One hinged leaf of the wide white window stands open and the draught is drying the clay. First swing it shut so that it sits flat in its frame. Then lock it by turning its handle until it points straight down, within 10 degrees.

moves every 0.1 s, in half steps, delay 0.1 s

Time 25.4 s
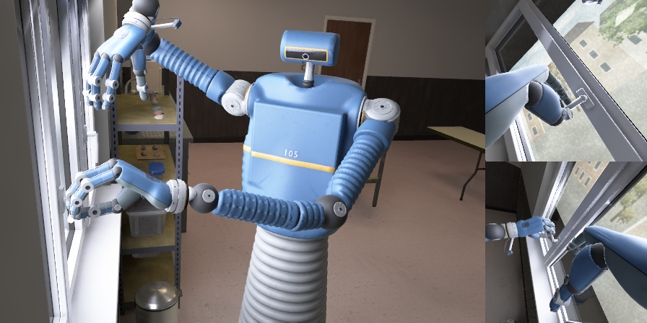C519 R413563560500600500457500410154t526483696i537667699m507668700r478668694e404528693 L406615477418545465544589511010t527445698i536408699m507409699r478414693e578636535

L499508502520502505500
R504496501 L500514500529502508500
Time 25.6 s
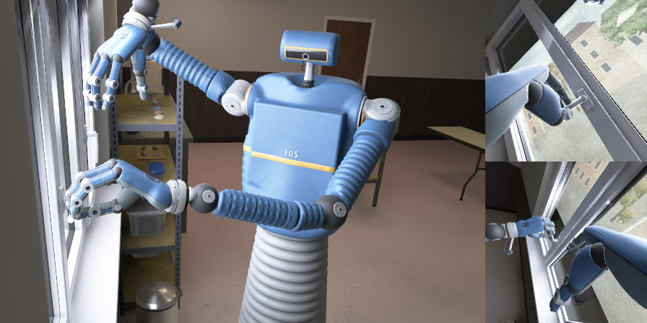C519 R413563560500600500457500410154t526483696i537667699m507668700r478668694e404528693 L406615477417545466543589513010t526445698i536408699m507409699r478413693e578636536

L501522498537502508500
L501530498545502511500
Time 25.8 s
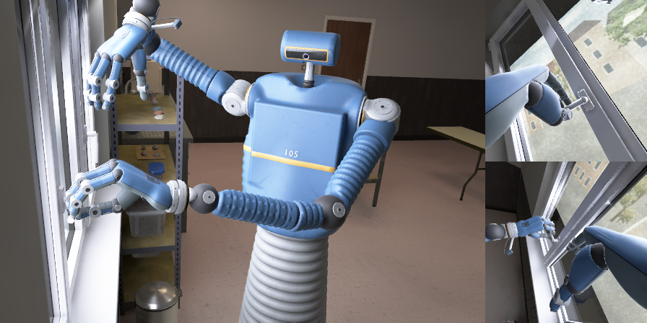C519 R413563561500600500457500410154t526483696i537667699m507668700r478668694e404528693 L406615477416545469541589520010t525445698i536409699m507408699r478410694e578637536

L500532500549502512500
L499532502549502512500
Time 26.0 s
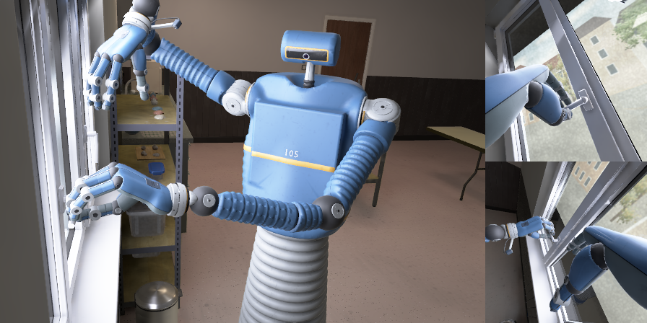C519 R413563560500600500457500410154t526483696i537667699m507668700r478668694e404528692 L406617477414546476538587532010t525445698i536409699m507408699r478410694e577638538

L498532506549502512500
L497532508551502513500
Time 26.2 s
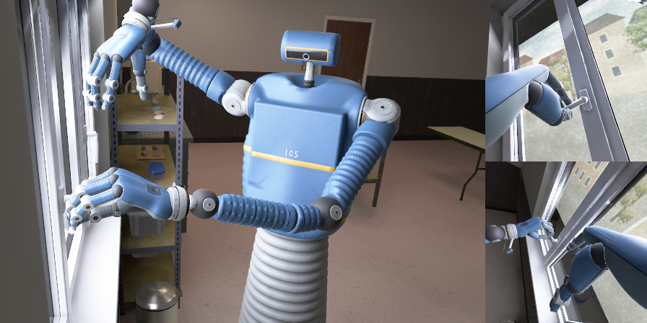C519 R413563560500600500457500410154t526483696i537667699m507668700r478668694e404528692 L406620477413545482534583543010t525445698i536409699m507408699r478410694e576640540

L497532509551500513500
L496532513551500513500e480500516
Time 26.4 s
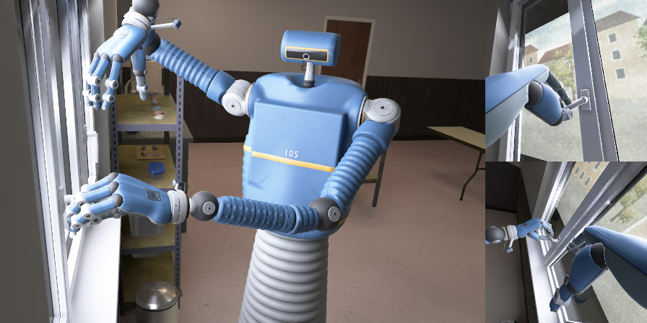C519 R413563560500600500457500410154t526483696i537667699m507668700r478668694e404528693 L406622477411544489531577555010t525445698i536409699m507408699r478410694e575642542

L495530515551502513500
L494528517551502513500
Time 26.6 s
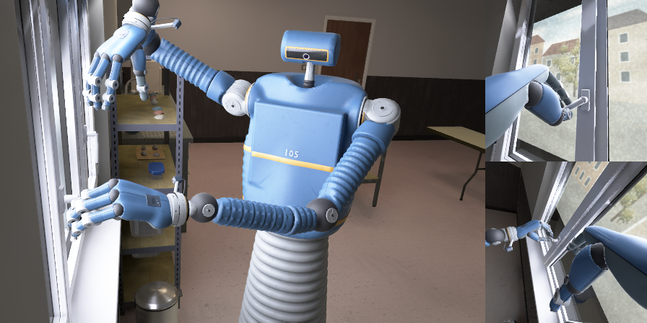C519 R413563560500600500457500410154t526483696i537667699m507668700r478668694e404528693 L406623478410542493529572563010t525445698i536409699m507408699r478410694e574644545

L494528519551502513500e488492504
L493526521549502512500e490492499
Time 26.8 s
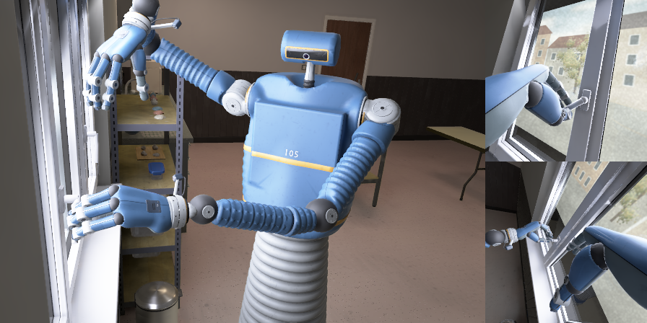C519 R413563560500600500457500410154t526483696i537667698m507668700r478668694e404528693 L405626479408538501526561575010t525445698i536409699m507408699r478410694e574644546

L492524523549502512500e491488495
L492524525551504513500t504476492i500509497r501506498e491488495
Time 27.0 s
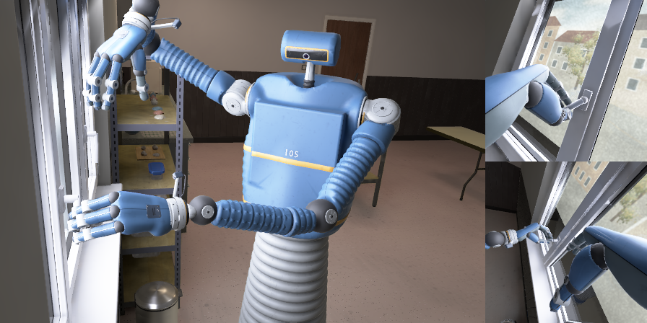C519 R413563560500600500457500410154t526483696i537667699m507668700r478668694e404528693 L405627481406534505523551583010t525445698i536409699m507408699r478410694e574645547

L491520527551504513500e491486495
L491518527549502512500e492486493
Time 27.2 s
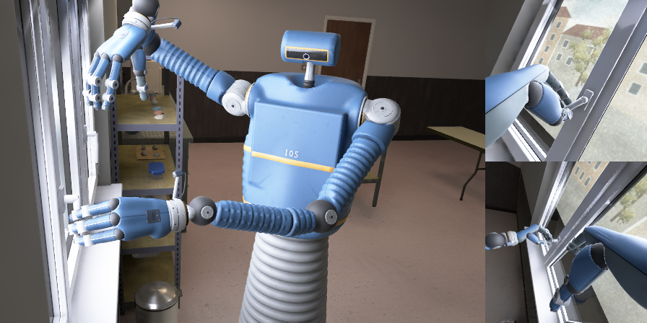C519 R413563560500600500457500410154t526483696i537667698m507668700r478668694e404528693 L405628482405531509522542588010t525445698i537409699m507408699r478411694e574646547

L490516528549502512500e492486493
L492514531546502513500e492486493
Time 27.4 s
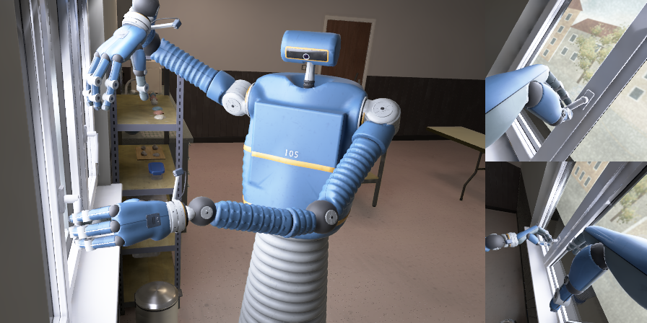C519 R413563560500600500457500410154t526483696i537667698m507668700r478668694e404528693 L404630484404524514521526594010t526445698i537409699m507408699r478411694e575646547

L490512528544504513500e492484491
L490508528537504510500e491482489
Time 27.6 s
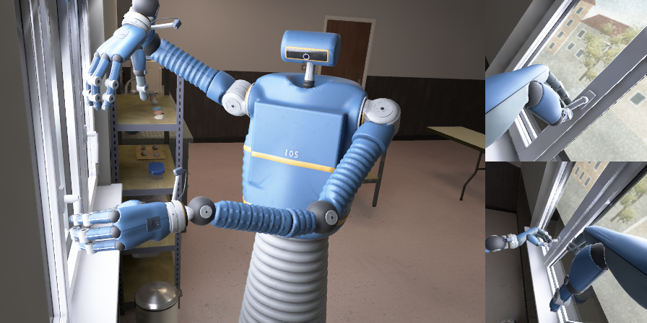C519 R413563560500600500457500410154t526483696i537667699m507668700r478668694e404528693 L404631486403519517520514597010t526445698i537409699m507408699r478411694e575647547

L492506525533504509500e492480487
L492504523527502507500e491480489
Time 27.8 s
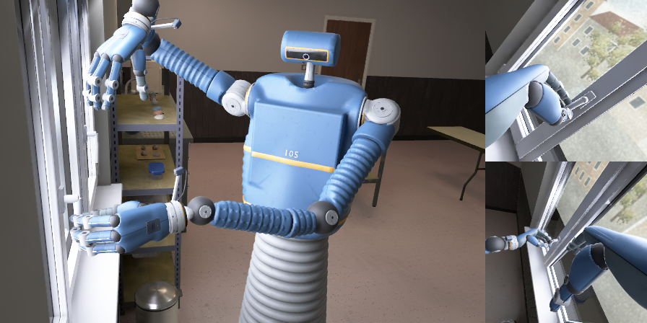C519 R413563560500600500457500410154t526483696i537667699m507668700r478668694e404528693 L403631487403514519520505598010t526445698i537409699m507408699r478411694e576647547

L493502521521504505500e489478488
L494500519517504506500e489480490
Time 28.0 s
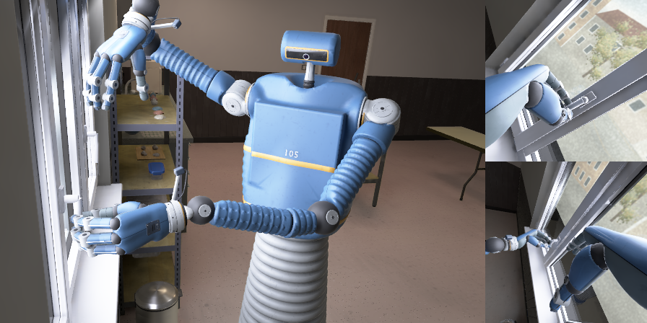C519 R413563560500600500457500410154t526483696i537667699m507668700r478668694e404528693 L403631488403511519519498598010t526445698i537409699m507408699r478411694e576646546

L494500517513504504500e489478488
L494500517511502504500e489480488
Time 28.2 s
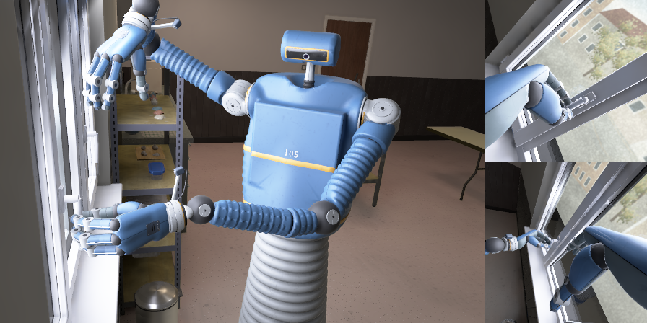C519 R413563560500600500457500410154t526483696i537667699m507668700r478668694e404528693 L403631489403510520520495598010t526445698i537409699m507408699r478411694e576646545

L494500517509502503500e489480490
hold
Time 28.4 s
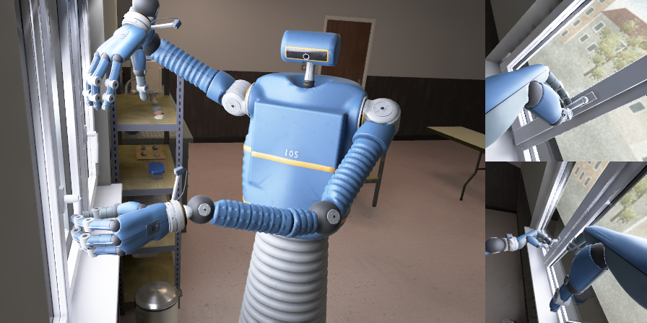C519 R413563560500600500457500410154t526483696i537667699m507668700r478668694e404528693 L403631489402509520520494598010t526445698i537409699m507408699r478410694e577646545

hold
hold
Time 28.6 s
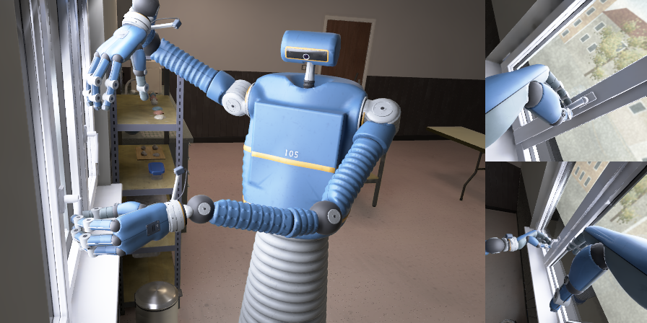C519 R413563560500600500457500410154t526483696i537667698m507668700r478668694e404528693 L403631489402509520519493598010t525445698i537409699m507408699r478410694e577645544

L496498513503504503500t503484495i500506498m500503500r500504498
L496498511499504502500t501496499i500501500m500501500r500501500e489478488
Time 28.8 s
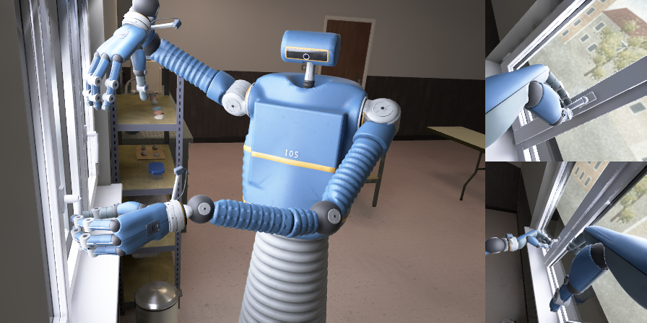C519 R413563560500600500457500410154t526483696i537667699m507668700r478668694e404528693 L403631489402509520519493598010t526445698i537409699m507408699r478410694e577645544

L497498509497504501500t500501500i500499500m500499500r500499500e491476484
L497496508496502501500t500502500i500498500m500498500r500497500e491476484
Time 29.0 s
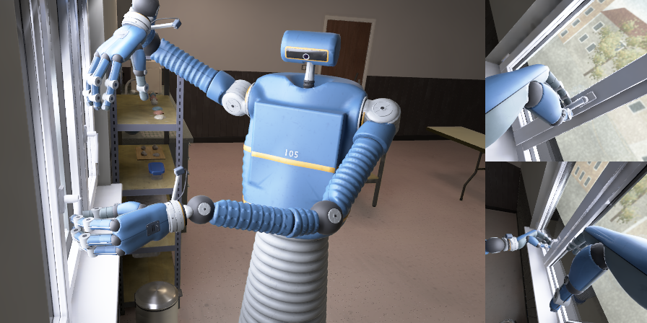C519 R413563560500600500457500410154t526483696i537667699m507668700r478668694e404528693 L403632489403510520520495598012t526446698i537408699m507407699r478410694e577644543

L502496507496502501500t500503500i500497500m500497500r500495500e494480487
L511494504t500505500i500495500m500494500r500495500e500486487
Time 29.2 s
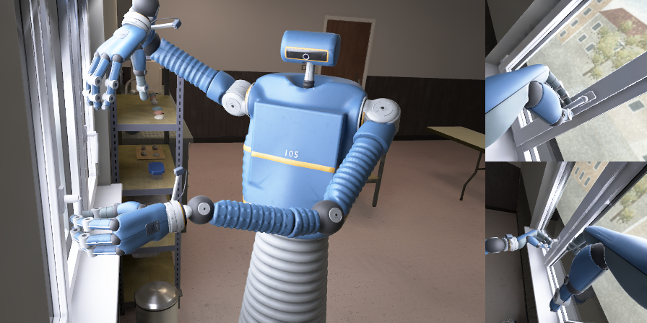C519 R413563561500600500457500410154t526483696i537667699m507668700r478668694e404528693 L403632489403510521520496598014t526447698i537407699m507406699r478409693e578644542

R506496502 L534490501500502500500t500512500i500488500m500485500r500483500e518496483
L557488494t501519500i500479500m500477500r500476500e540502476
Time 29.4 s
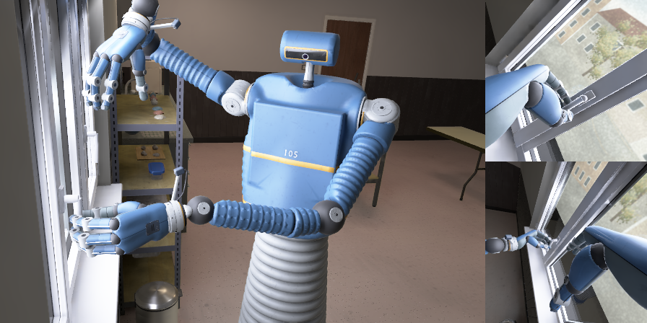C519 R412563561500600500457500410154t526483696i537667699m507668700r478668694e404528693 L403631490403510521521497598022t526451698i537403699m507401699r478405694e579643541

L583486486t501518500i500479500m500483500
L601484482m500490500r500488500
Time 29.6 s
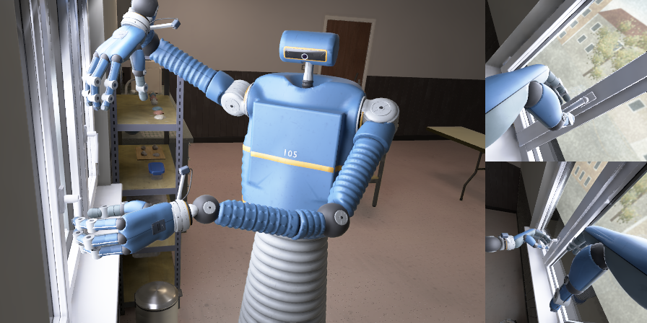C519 R412563561500600500457500410154t526483696i537667699m507668700r478668694e404528693 L408631489403511520520497598050t526463698i537388699m507385699r478387694e583645539

L603484484
L593486487
